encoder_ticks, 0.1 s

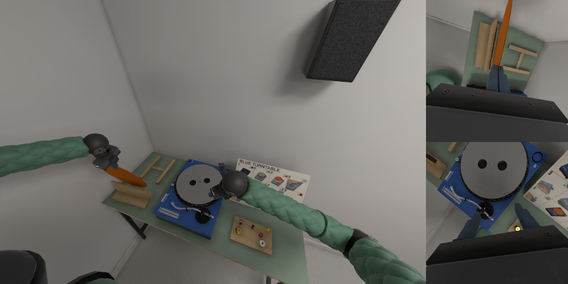R joints 37 29 -65 133 -149 93 -140, 525 55 316, 36 30 -88, 64 -77 0, 75. L joints 60 93 -79 123 61 -69 123, 562 613 350, 24 22 -95, 97 -12 21, 0. Torso joints 933. Base. Head 9 39. Camera 145 20 924, 77 12 -63, 16 -99 0
2464,2375,1308,3565,348,3109,459,75,2728,3104,1147,3451,2737,1263,3449,0,933,0,0,2048,2153,2487

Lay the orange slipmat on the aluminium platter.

2465,2375,1308,3565,348,3109,459,75,2737,3117,1162,3455,2773,1287,3404,0,933,0,0,2048,2151,2487
